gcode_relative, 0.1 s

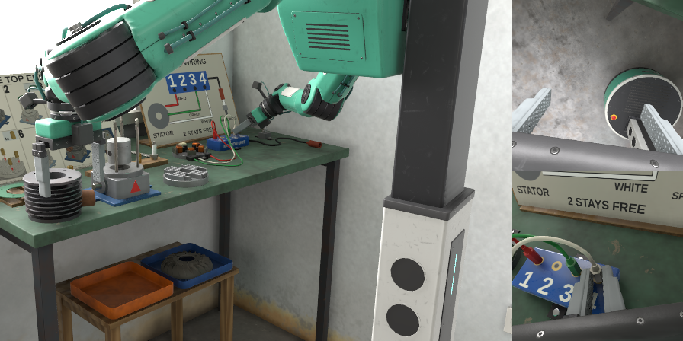R 720 -526 52, 75 25 -61, 31 -95 -1, 13. L 408 422 149, 0 0 -100, 0 -100 0, 110. Base. Camera -439 1086 473, 53 -80 -27, -83 -56 3

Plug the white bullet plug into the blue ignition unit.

T1 G91 G1 X0.0 Y0.0 Z0.0 A-0.4 B-0.1 C0.1 S23.5
